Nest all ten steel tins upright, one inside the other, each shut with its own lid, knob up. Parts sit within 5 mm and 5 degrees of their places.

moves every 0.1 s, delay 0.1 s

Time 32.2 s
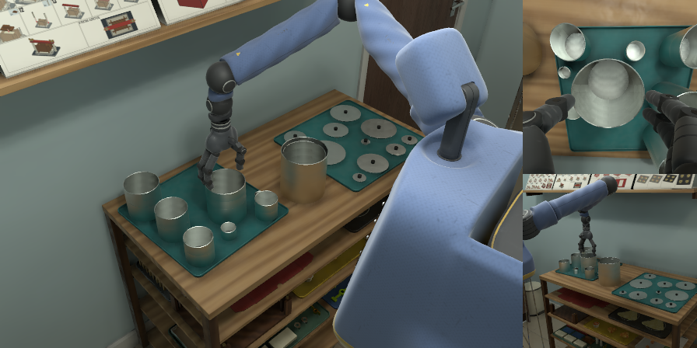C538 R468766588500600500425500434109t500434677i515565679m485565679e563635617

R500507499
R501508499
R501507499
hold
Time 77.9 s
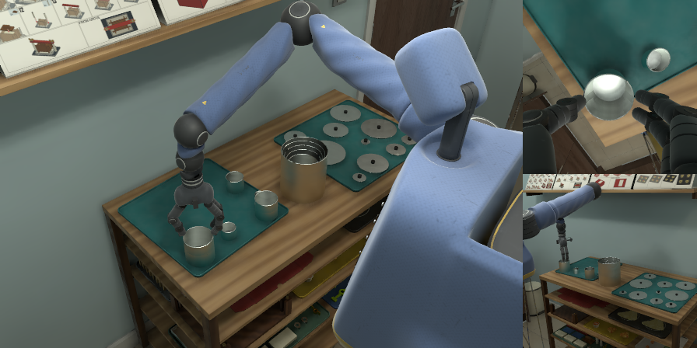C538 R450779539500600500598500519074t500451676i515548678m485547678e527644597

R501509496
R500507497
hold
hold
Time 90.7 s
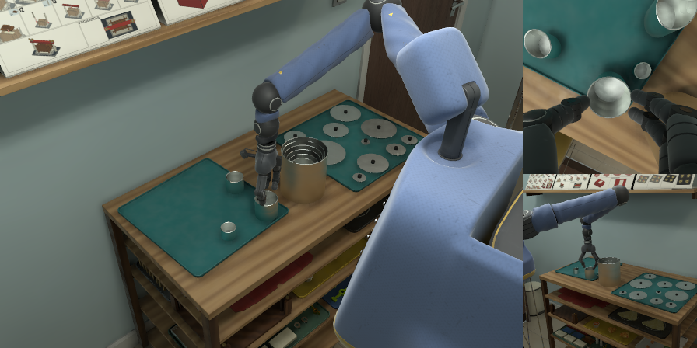C538 R502786587500600500532500595061t500458677i515541678m485541678e587649629

hold
hold
hold
hold
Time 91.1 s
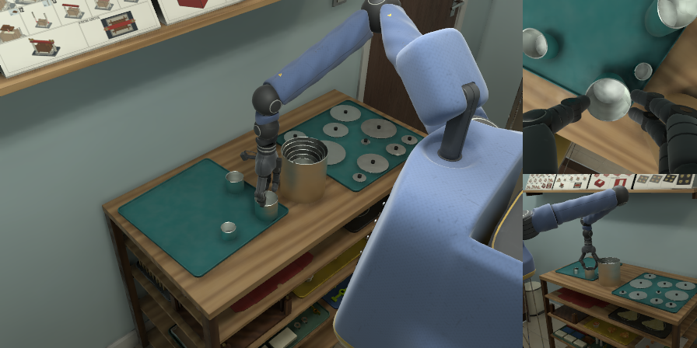C538 R502787587500600500532500595060t500458676i515541678m485541678e587649629

Rt500504500i500496500m500496500
Rt500512500i500488500m500488500
hold
Rt500501500i500499500m500499500
R500501498t500503498i500499499m500498499
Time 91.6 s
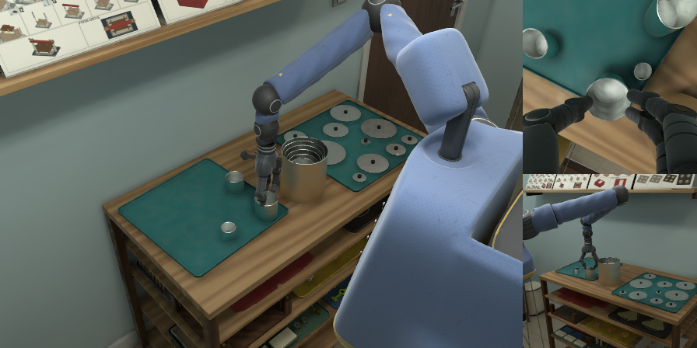C538 R502787587500600500532500595050t500462677i515535678m485535679e587649629

Rt500505498i500497499m500497499
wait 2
Rt500509498i500494499m500494499
Rt500510498m500493499
Ri500493499m500492499
R500497498t500511497i500492498m500492498
R500492498t500512497m500491498
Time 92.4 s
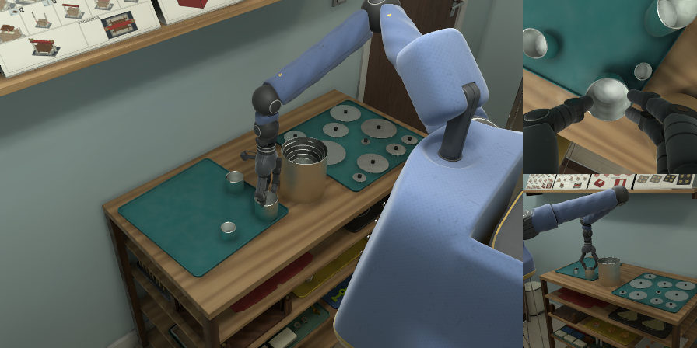C538 R502787587500600500532500595051t500463676i515536678m485536678e586649629

R500486499t500513497i500491498m500490498
R501478499t500514497i500490498
R501469500
R502459500t500515496i500489497m500488497
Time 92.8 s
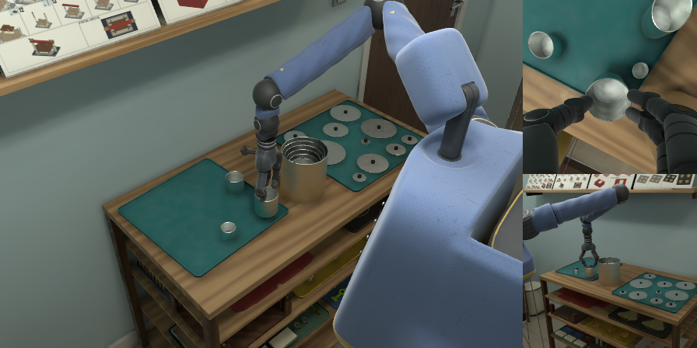C538 R502781587500600500532500595051t500463676i515536678m485536678e588647629

R503452501e516474496
R506448504t500517496i500488497m500487497e521472496
R508447508e524474496
R512449512t500518495i500486497m500486497e529478497
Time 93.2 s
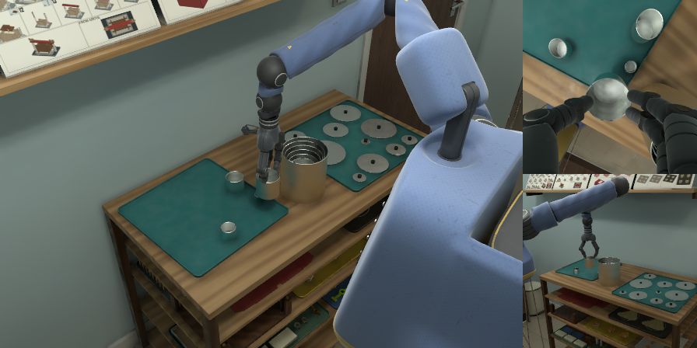C538 R504761589499600500532500595051t500463676i515536678m485536678e596636627

R516452516e532481497
R521456521t500520494i500485496m500485496
R526462525
R530471530t500521494i500484496m500483496
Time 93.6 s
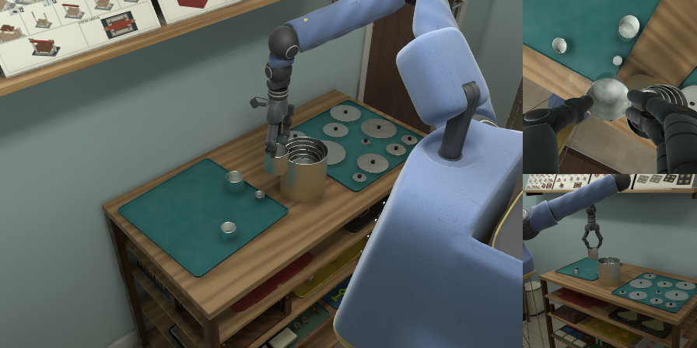C538 R512742597499600499532501595051t500463676i515536678m485536678e610627626

R533478533501500499500t500522494i500483496e544501500
R534485535t500523493m500482495e543505500
R534490534e540509500
R530498529t500525492i500481495m500481495e534509500
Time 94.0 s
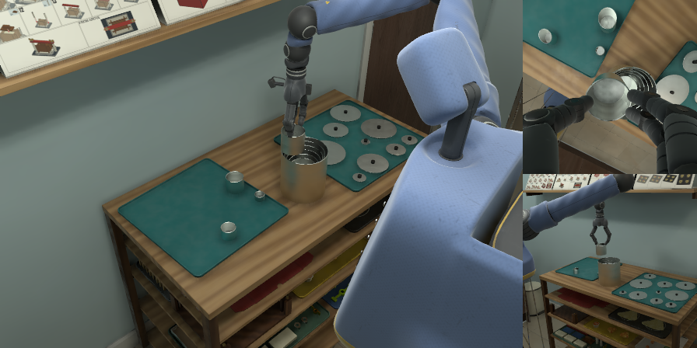C538 R526734611499600500532501595051t500463676i515536678m485536678e629628626

R523505522e524502498
R514512513t500526492i500480495m500480495e512499498
R505514505t500527491m500479494e503501500
R501511500
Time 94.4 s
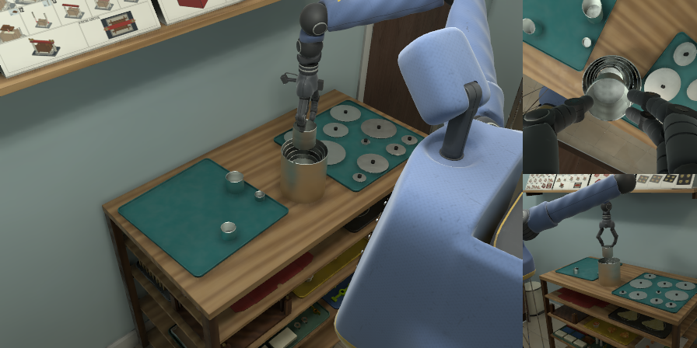C538 R535737619500600499532501595051t500463676i515536678m485536678e640629625

Rt500528491i500478494m500478494
R501500498t500529490m500477493
hold
Rt500531489i500477493m500476493
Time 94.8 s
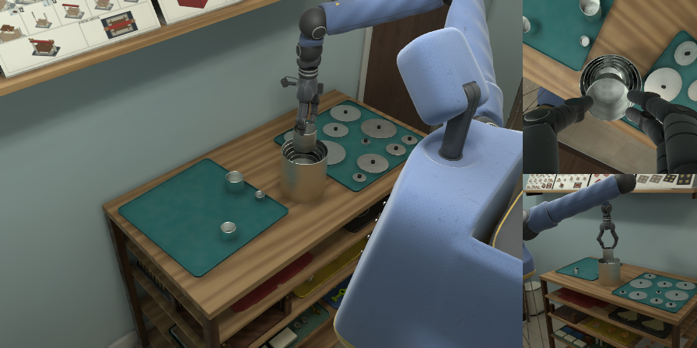C538 R535740620500600500532500595050t500463676i515536678m485536678e639629625

R500501498
R500508498t500532489i500476493m500475493
R500515498
R500521498
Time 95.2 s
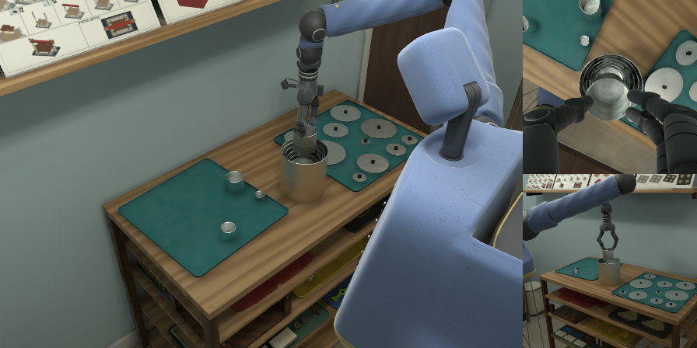C538 R535742619500600500532500595050t500463676i515536678m485536678e639630625

R500525498
R500528498e497513505
R500527498e497513505
R500525498e499513505
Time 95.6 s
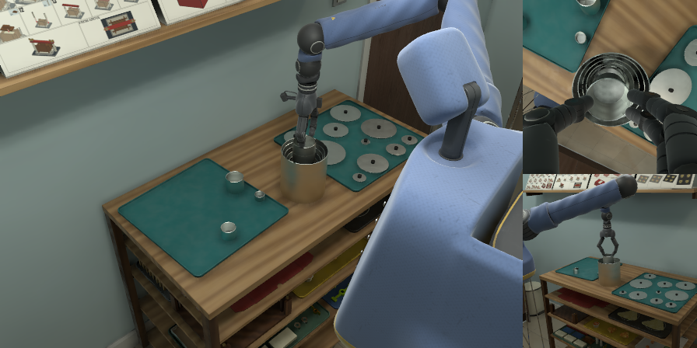C538 R535752620500600500532500595050t500463676i515536678m485536678e637635627

R501522498e498512504
R501519498e498510503
R500519499
R500524499500501501500e500522506
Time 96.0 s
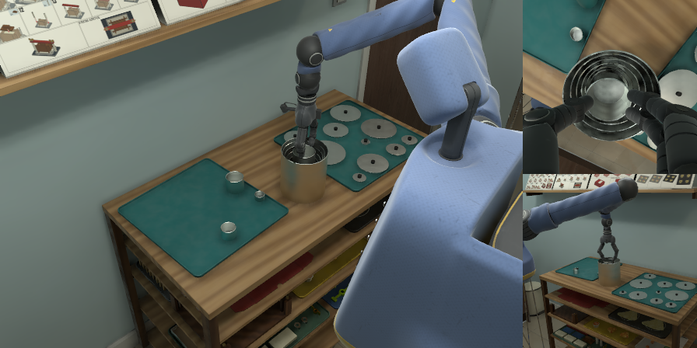C538 R535764619500600500532500595050t500463676i515536678m485536678e635639629

R500524499e501527507
R501519500e502521505
R500510500e502513503
R500503499e500506501
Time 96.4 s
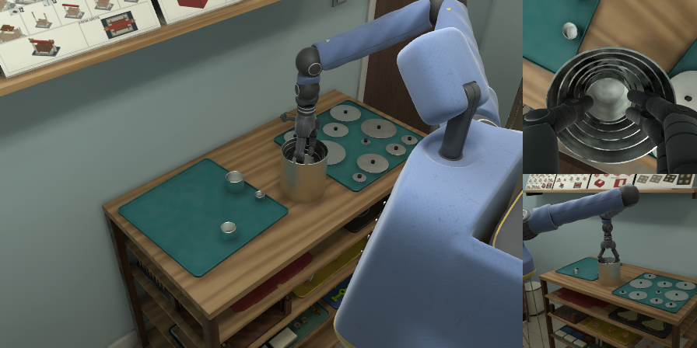C538 R535774620500600500533500595050t500463676i515536678m485536678e634646631

Re501502500
hold
hold
Rt500529490i500478493m500477493
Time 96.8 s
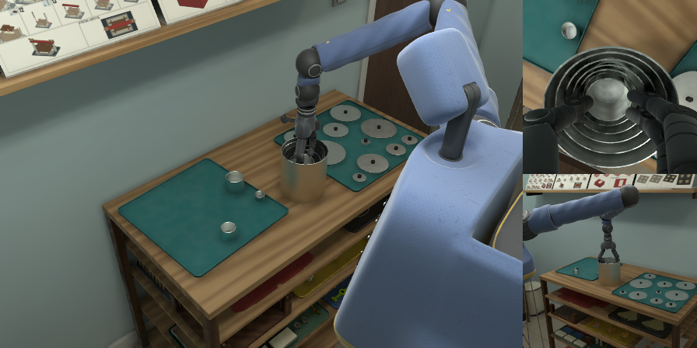C538 R535774620500600500533500595050t500463676i515536678m485536678e634647631

Rt500516496i500488497m500487497
Rt500502499i500499499m500499499
Rt500497500i500503500m500503500
Rt500496500i500504500
Rm500503500
Ri500502500
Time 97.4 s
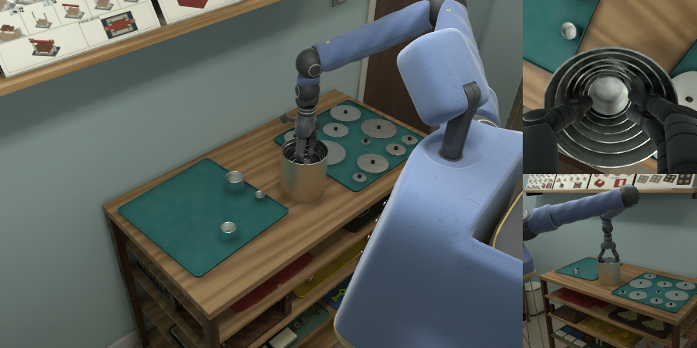C538 R535774620500600500533500595052t500462676i515537678m485537678e634647631

hold
R500497498
R500495498
R501491498
R501487499
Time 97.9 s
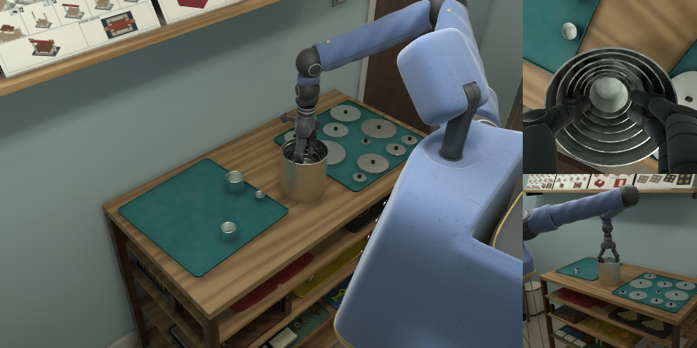C538 R535773620500600500533500595058t500459676i515539678m485539678e634647631

R500488499
R500493498
hold
hold
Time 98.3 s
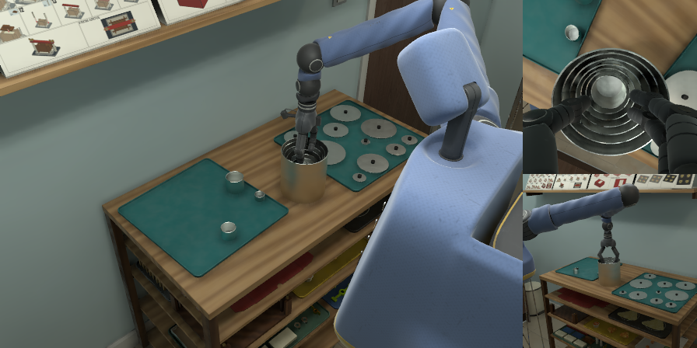C538 R535770620499600500533500595058t500459676i515539678m485539678e635646631

R500490499t500504500i500496500m500496500
R499480498t500511500i500488500m500488500
R497469497t500511500
R492463495t500511500i500488500m500488500
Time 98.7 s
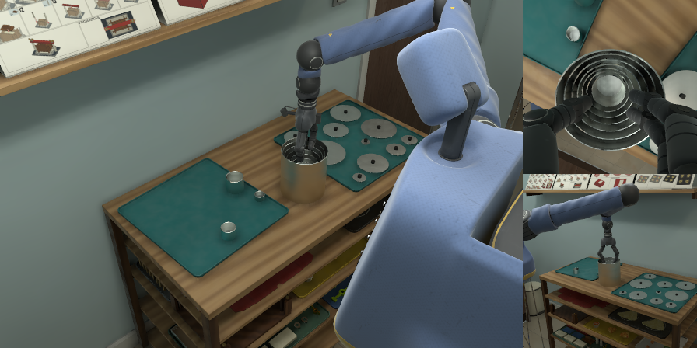C538 R535766620500600500533500595050t500463676i515536678m485536678e636645630

R478470490500503499500t500501500i500499500m500499500e479482498
R463482485500507499500t500508498i500494498m500494498e460482499
R452496481500510499500t500503500i500497500m500497500e448489500
R450506480500511500500e446496499
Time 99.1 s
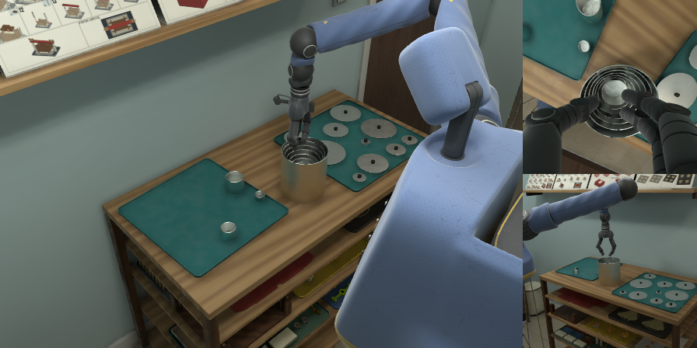C538 R526754617500600500537500593032t500472676i515527678m485527678e628637629

R451512481500511500500t500502501i500497501m500497501
R454517481500510501500t500504499i500497499m500497499
R461526483500508501500t500516494i500488496m500488496
R470535487500505501500t500503499i500498499m500498499
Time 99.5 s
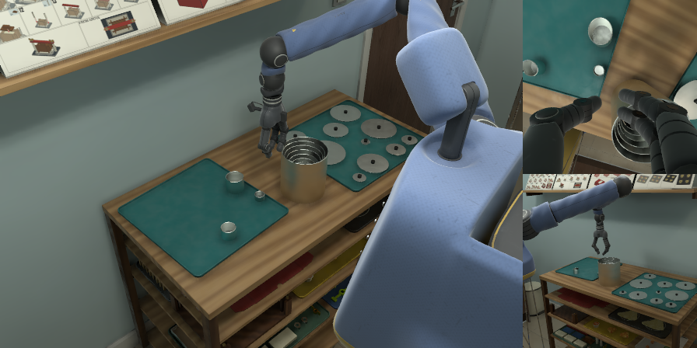C538 R505760610501600500551500586023t500477676i515522678m485522678e604637629

R482545492500503501500t500508498i500493499m500493499e472525502
R494551496t500492504i500505503m500505503
R500552499i500504502m500504502
R502548499
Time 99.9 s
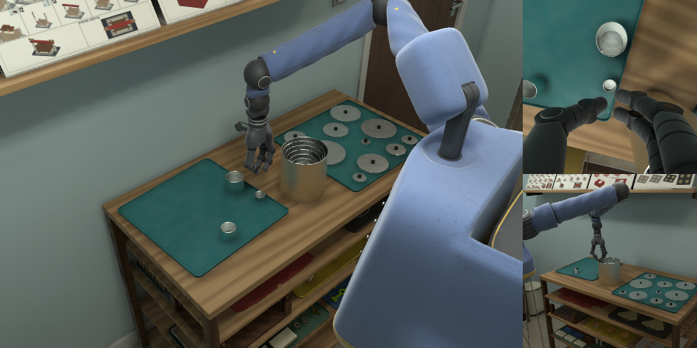C538 R496778606501600500556500583009t500484674i515516676m485516676e590646629

R502538499
R502526499
R501512499e499507501
hold
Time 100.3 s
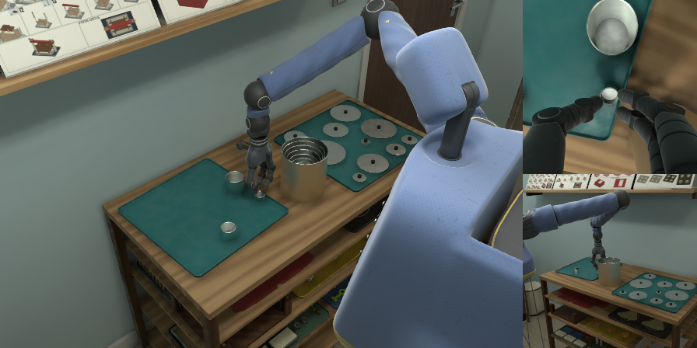C538 R496795606501600500556500583021t500478677i515521678m485521678e587656631

hold
hold
hold
hold
